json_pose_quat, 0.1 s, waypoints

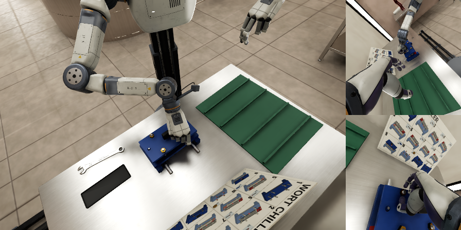R 553 -90 82, 0 0 -100, 100 1 0, 16, tips 15 26 107, 18 69 108, 6 44 70, -10 40 61, -21 39 55. L 388 243 347, 0 0 -100, -37 93 0, 70, tips 15 -5 125, 24 -89 125, 6 -89 125, -10 -40 66, -22 -40 59. Base. Camera 898 -171 745, -57 9 -82, 29 95 -10
{"right": {"position": [0.553, -0.090, 0.082], "rotation": [0.001, 0.705, 0.710, 0.001], "gripper": 0.016, "thumb": [0.015, 0.026, 0.107], "index": [0.018, 0.069, 0.108], "middle": [0.006, 0.044, 0.070], "ring": [-0.010, 0.040, 0.061], "little": [-0.021, 0.039, 0.055]}, "left": {"position": [0.388, 0.243, 0.347], "rotation": [0.001, -0.188, 0.982, 0.000], "gripper": 0.070, "thumb": [0.015, -0.005, 0.125], "index": [0.024, -0.089, 0.125], "middle": [0.006, -0.089, 0.125], "ring": [-0.010, -0.040, 0.066], "little": [-0.022, -0.040, 0.059]}, "base": [0.000, 0.000, 0.000]}

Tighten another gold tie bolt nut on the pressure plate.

{"right": {"position": [0.553, -0.093, 0.110], "rotation": [0.001, 0.701, 0.713, 0.001], "gripper": 0.014, "thumb": [0.017, 0.027, 0.107], "index": [0.017, 0.068, 0.108], "middle": [0.006, 0.043, 0.074], "ring": [-0.010, 0.040, 0.064], "little": [-0.022, 0.039, 0.058]}, "left": {"rotation": [0.001, -0.188, 0.982, 0.002], "gripper": 0.071, "index": [0.024, -0.090, 0.125], "middle": [0.006, -0.090, 0.125]}}
